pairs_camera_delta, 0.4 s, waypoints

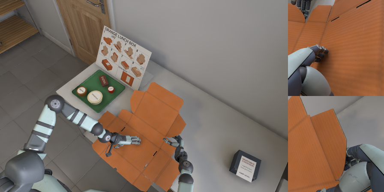R 138 222 1136, -73 -46 50, 67 -31 68, 62, tips 13 3 104, 17 79 105, 3 76 105, -10 76 102. L -96 293 1218, 6 52 85, -98 18 -4, 81, tips 12 31 89, 18 -110 89, 2 -112 89, -11 -111 88. Base. Camera 1166, 0 -57 -82

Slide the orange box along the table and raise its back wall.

R: position x=-41 y=+25 z=-58 rotation rx=+3.4 ry=+5.5 rz=-10.9 grip=-2 thumb thumb_x=+0 thumb_y=+0 thumb_z=+0 index index_x=+2 index_y=-5 index_z=+0 middle middle_x=+0 middle_y=+0 middle_z=+0 ring ring_x=+0 ring_y=+0 ring_z=+0 | L: position x=-1 y=+6 z=+7 rotation rx=-3.6 ry=-3.1 rz=+2.3 thumb thumb_x=+2 thumb_y=+0 thumb_z=+1 index index_x=+0 index_y=+0 index_z=+1 middle middle_x=+2 middle_y=+3 middle_z=+4 ring ring_x=+0 ring_y=+0 ring_z=+0 | base forward=+0 left=+0 turn_left=+0.0
